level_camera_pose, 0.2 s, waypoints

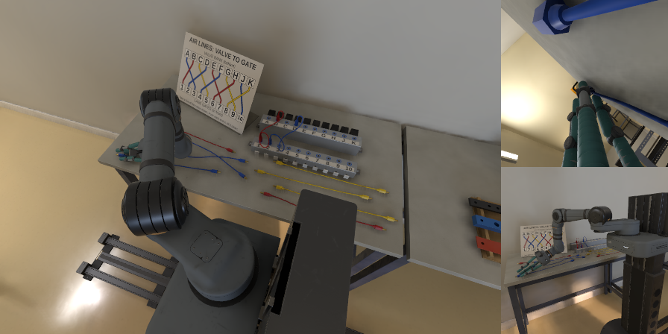R -517 779 613, -91 38 18, 37 93 -8, 26. Base. Camera 801, 0 82 57, 100 0 0
R371695403409538518537593492026 B500500500

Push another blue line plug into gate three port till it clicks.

R371695403409538518537592492026
